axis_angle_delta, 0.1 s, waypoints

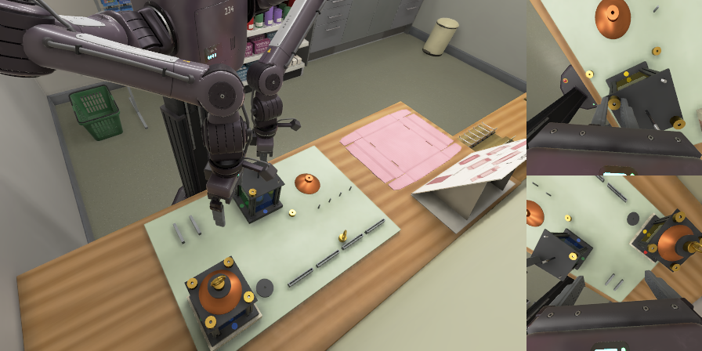R 451 -302 282, 0 0 -100, 41 -91 0, 110. L 364 -63 161, 0 1 -100, 64 -77 0, 21. Base. Camera 712 -543 818, -36 51 -78, 77 64 6

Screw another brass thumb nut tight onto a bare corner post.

right position: 0.0 0.1 0.0; rotation: -0.17 0.94 -0.31 0.3
left position: -0.1 -0.1 0.0; rotation: 0.58 0.50 0.65 0.1; gripper: 1.3
base: 0.0 0.0 0.0
